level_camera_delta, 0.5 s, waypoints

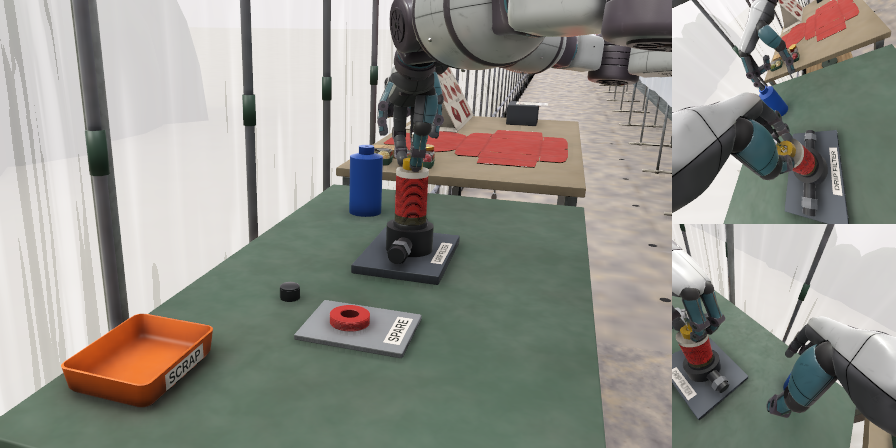R 150 210 1297, -3 96 -26, -100 -5 -5, 56, tips 22 6 153, 21 110 155, 8 54 93. L 134 225 1079, 0 100 -1, 14 -1 -99, 23, tips 21 -35 153, 35 -79 154, 9 -78 154. Base. Camera 1171, 0 31 95, 100 -1 0

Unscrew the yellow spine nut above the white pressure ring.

R521500465476511502496t500503500i501498500m500500500 L500501500501423501485t504472491i497515495m500512495 B501500500
